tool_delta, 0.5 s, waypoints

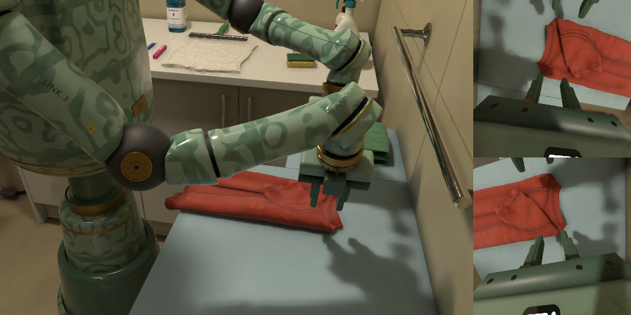R 163 464 553, 4 96 26, 98 1 -19, 34. L 190 460 680, -8 96 -26, -98 -3 19, 34. Base. Camera 539, 0 56 83, 100 0 0

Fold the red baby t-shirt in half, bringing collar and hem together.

R497508544504500501500 L496492542498499499500 B500500500
